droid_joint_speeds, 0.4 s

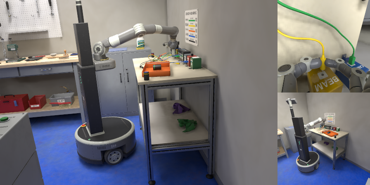R joints 37 67 66 62 -56 77 -83, 801 12 896, 17 43 -89, 28 84 46, 5, tips 0 -17 157, 30 126 155, 0 12 160, -30 126 156. Torso joints 661. Base. Camera -406 -2128 1274, 33 89 -30, 93 -37 -8

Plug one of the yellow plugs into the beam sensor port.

[0.00, -0.01, 0.00, 0.00, 0.00, -0.04, 0.05, 1.00, 0.000, 0.000, 0.000, 0.000, 0.000, 0.000, 0.000, 0.000, 0.000, 0.000, 0.000, 0.000, 0.000, 0.000, 0.000, 0.000]
